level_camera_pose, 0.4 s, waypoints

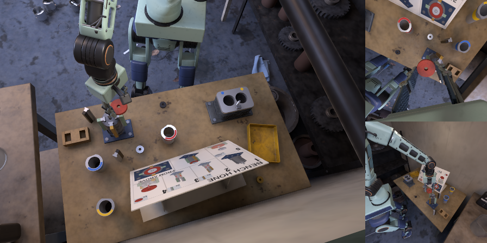R -159 734 324, 0 100 -1, -53 0 -85, 53. Base. Camera 1765, 7 94 35, 100 -7 0
R460684331500600499447500415053 B500500500

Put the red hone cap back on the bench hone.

R450686327500600499450499414047
